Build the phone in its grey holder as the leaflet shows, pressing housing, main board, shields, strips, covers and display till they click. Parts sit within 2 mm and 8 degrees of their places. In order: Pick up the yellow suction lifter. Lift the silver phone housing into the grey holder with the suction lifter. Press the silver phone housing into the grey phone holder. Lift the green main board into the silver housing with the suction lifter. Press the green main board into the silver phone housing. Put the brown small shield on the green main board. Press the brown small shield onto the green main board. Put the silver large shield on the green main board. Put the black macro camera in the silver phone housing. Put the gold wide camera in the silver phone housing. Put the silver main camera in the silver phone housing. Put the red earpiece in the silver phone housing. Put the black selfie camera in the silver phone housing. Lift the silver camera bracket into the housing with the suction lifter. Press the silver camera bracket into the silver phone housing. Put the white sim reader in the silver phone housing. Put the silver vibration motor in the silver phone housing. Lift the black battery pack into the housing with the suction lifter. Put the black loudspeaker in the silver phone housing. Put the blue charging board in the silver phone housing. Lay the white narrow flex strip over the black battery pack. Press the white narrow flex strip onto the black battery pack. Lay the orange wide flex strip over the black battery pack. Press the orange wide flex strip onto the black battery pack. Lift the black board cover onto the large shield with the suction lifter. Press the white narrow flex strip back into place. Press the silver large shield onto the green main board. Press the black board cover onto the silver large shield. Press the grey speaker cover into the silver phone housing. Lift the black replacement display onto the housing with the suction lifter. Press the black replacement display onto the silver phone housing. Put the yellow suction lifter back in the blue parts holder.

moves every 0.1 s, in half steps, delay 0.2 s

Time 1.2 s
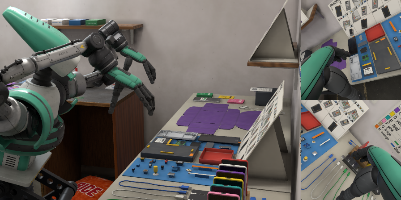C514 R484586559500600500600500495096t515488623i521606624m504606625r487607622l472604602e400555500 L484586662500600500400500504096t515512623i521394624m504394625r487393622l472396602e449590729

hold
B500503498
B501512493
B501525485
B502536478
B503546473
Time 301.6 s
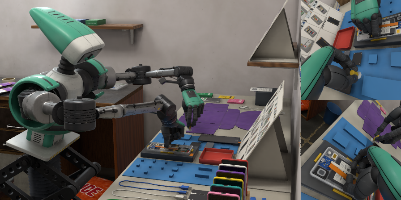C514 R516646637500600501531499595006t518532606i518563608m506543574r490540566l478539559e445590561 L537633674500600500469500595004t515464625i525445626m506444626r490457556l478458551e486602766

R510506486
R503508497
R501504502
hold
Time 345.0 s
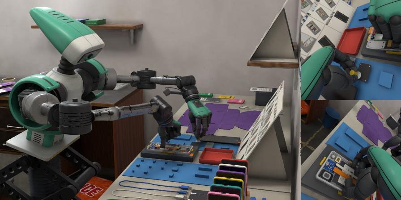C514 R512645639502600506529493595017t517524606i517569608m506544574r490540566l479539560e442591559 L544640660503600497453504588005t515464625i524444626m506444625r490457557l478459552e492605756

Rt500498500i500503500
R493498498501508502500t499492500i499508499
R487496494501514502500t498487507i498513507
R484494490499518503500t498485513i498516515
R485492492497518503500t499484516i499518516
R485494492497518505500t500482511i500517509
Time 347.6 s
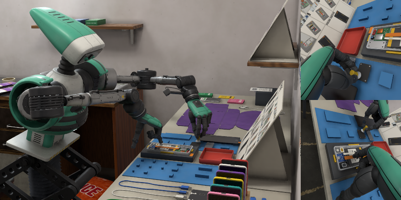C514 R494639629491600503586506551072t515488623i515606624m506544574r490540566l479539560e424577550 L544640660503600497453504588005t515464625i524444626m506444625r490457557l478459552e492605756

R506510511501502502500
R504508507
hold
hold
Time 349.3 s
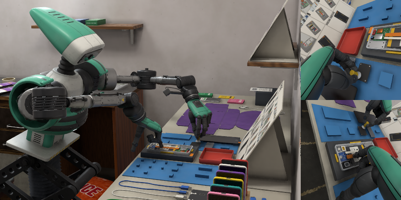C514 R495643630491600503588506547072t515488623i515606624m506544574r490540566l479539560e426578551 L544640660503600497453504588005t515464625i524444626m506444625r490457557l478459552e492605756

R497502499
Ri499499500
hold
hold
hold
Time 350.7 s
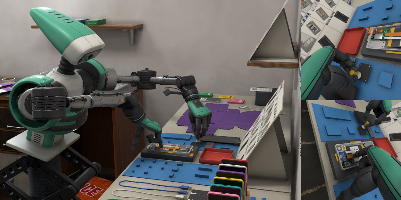C514 R494643630491600503588506547072t515487623i515607623m506544574r490540566l479539560e426578551 L544640660503600497453504588005t515464625i524444626m506444625r490457557l478459552e492605756

hold
Ri500495501
Ri500494502
Ri500492502
Ri500491503
Ri501490503
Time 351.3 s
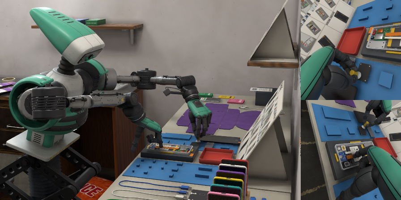C514 R494643630491600503588506547071t515487623i515604624m506544574r490540566l479539560e426578550 L544640660503600497453504588005t515464625i524444626m506444625r490457557l478459552e492605756

Ri501490503
Ri501490502
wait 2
R497504499
hold
Ri500493501
hold
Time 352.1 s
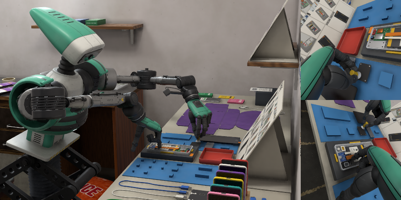C514 R495643630492600503588506547068t515487623i516598625m506544574r490540566l479539560e425578550 L544640660503600497453504588005t515464625i524444626m506444625r490457557l478459552e492605756

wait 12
R499506498
R499508498
hold
R500508500i500495501
hold
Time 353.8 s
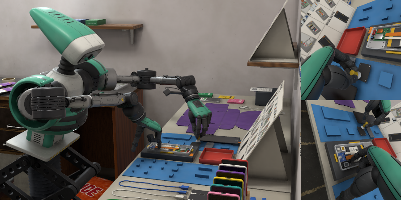C514 R495643630492600503588506547067t515487623i516596626m506544574r490540566l479539560e425578550 L544640660503600497453504588005t515464625i524444626m506444625r490457557l478459552e492605756

hold
R497508499i500496501
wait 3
Ri500496501
hold
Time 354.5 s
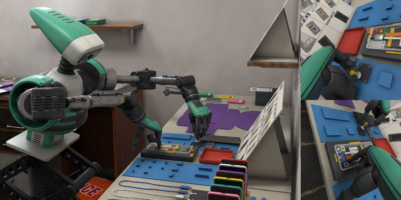C514 R495643630492600503588505547067t515487623i515595626m506544574r490540566l479539560e425578550 L544640660503600497453504588005t515464625i524444626m506444625r490457557l478459552e492605756

Ri501497500
hold
Ri500498500
Ri500498501
hold
Lt502491497
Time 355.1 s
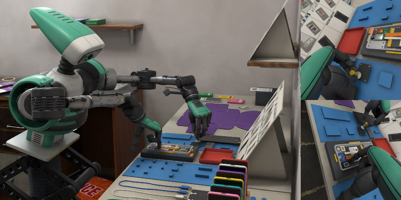C514 R495643630492600503588505547067t515487623i516596626m506544574r490540566l479539560e425578550 L544640660503600497453504588005t515464625i524444626m506444625r490457557l478459552e492605756

hold
Ri500499500
hold
Ri500500499
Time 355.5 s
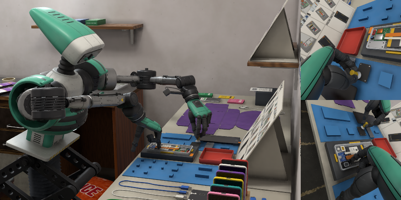C514 R495643630492600503588505547067t515487623i516596626m506544574r490540566l479539560e425578550 L544640660503600497453504588005t515464625i524444626m506444625r490457557l478459552e492605756

Ri500501500
Lt501490497
hold
Li498507497l500499500
Ri500501499 Lm500504498r500500499
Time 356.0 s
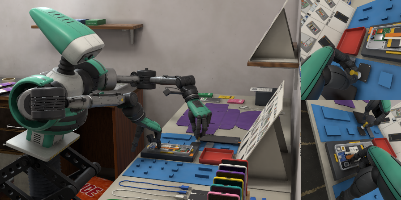C514 R495643630492600503588505547067t515487623i515596626m506544574r490540566l479539560e425578550 L544640660503600497453504588005t515464625i524444626m506444625r490457557l478459552e492605756

Ri500502499 Ll500499499
Lt501489497
hold
hold
hold
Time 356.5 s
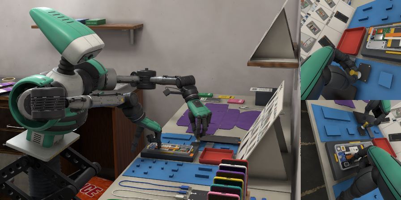C514 R495643630492600503588505547067t515487623i515597626m506544574r490540566l479539560e425578550 L544640660503600497453504588004t515464625i524444626m506444625r490457556l478458551e492605756

Lm500505498
Ri500501500 Li498508497
hold
Lt500488496
Ri500501500
Ri500501500
Ri500501500
hold
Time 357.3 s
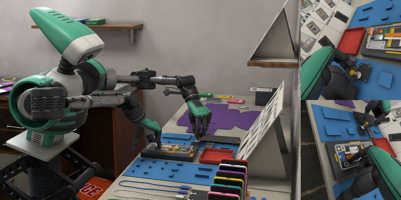C514 R495643630492600503588505547067t515487623i515597626m506544574r490540566l479539560e425578550 L544640660503600497453504588004t515463625i524444626m506444625r490457556l478458551e492605756

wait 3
Ri500502499
hold
Ri500503499
hold
Ri500502500
Ri500501500
hold
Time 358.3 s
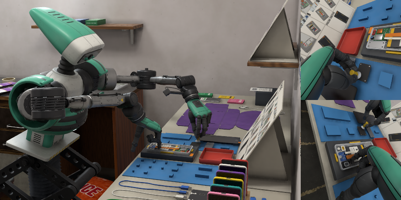C514 R494643630492600503588505547068t515487623i515597626m506544574r490540566l479539560e425578550 L544640660503600497453504588004t515463625i524444626m506444625r490457556l478458551e492605756

hold
Ri500501500
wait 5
R500504500i500502499
R500500500
R499496498
R499492498
R499486498i500504500
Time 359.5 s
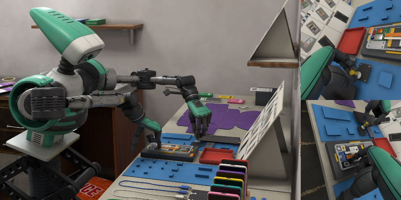C514 R494643630491600503588506547068t515487623i515598625m506544574r490540566l479539560e425578550 L544640660503600497453504588004t515463625i524444626m506444625r490457556l478458551e492605756

R497484499i500506499
hold
R500496500i500503499
hold
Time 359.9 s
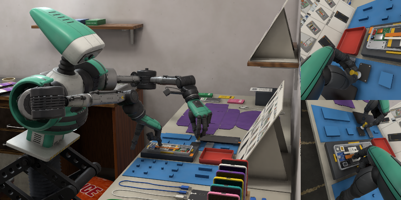C514 R494640629491600503588507547071t515487623i515604624m506544574r490540566l479539560e425577550 L544640660503600497453504588004t515463625i524444626m506444625r490457556l478458551e492605756

hold
hold
hold
R505500503501494497500t500507502i500497501e504494505
R511502507501488497500t500513501i500492501e507498502
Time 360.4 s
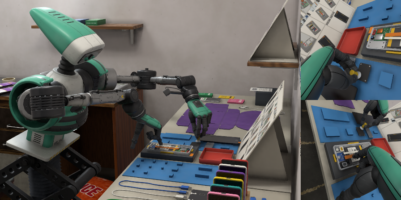C514 R494640629491600503588507547071t516488623i515604624m506544574r490540566l479539560e425577550 L544640660503600497453504588004t515463625i524444626m506444625r490457556l478458551e492605756

R513502508501484497500t500515500i500488501e512504505
R513502508501484497500t500511498i500490500
R515502508501484497500t500509493
R515500508501484497500t500511486i500493491
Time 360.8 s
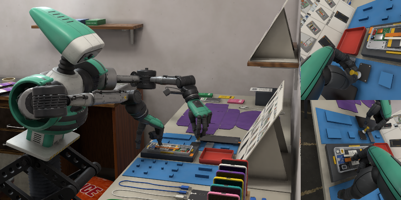C514 R497640631492600502583505556049t516503624i515591626m506544574r490540566l479539560e427577551 L544640660503600497453504588004t515463625i524444626m506444625r490457556l478458551e492605756

R513500508501484497500t500511485i500489484
R513500508501484496500t500510488i500489483
R513502508501486496500t501511494i501491489
R513502508501486497500t501508498i502491496
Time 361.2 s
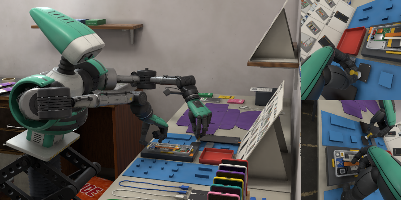C514 R500640632493600502576504565032t516515610i515580614m506544574r490540566l479539560e429578552 L544640660503600497453504588004t515463625i524444626m506444625r490457556l478458551e492605756

R513500508501484497500t501508498i501496499m500500499r500500499l500500499
R513502508501484497500t500498500m500500501r500500499l501500500
R513502506501484497500t500499500i500498500m500500501r500499500l501500500
R513502506501484497500m500500501r500500501l500500501e516502510
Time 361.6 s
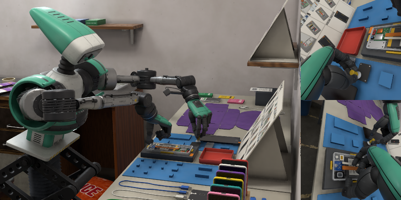C514 R503641634495600502567501574018t517525605i517572607m506544574r490540566l479539559e433581554 L544640660503600497453504588004t515463625i524444626m506444625r490457556l478458551e492605756

R513500508501484497500t500501500e513502506 Lt502488496
R513500508501486496500t501511497i502490496m500500497r500501498l500500498
R513502508499486498500t500501500i500499500m500500499r500500499l501500500
R515500508501484497500t500499501
